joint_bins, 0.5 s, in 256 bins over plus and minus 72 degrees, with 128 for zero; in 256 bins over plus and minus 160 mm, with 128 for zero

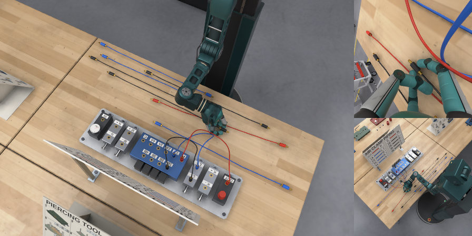R joints 0 2 94 78 -94 95, 381 197 20, -3 62 -79, 4 -79 -62, 28, tips 0 30 106, 17 10 152, -16 9 152. Torso joints 690. Base. Camera 975 245 1233, -40 -19 -90, -46 89 2

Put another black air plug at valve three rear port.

128 128 128 128 128 128 12 128 128 128 117 122 124 140 121 123 128 128 128 128
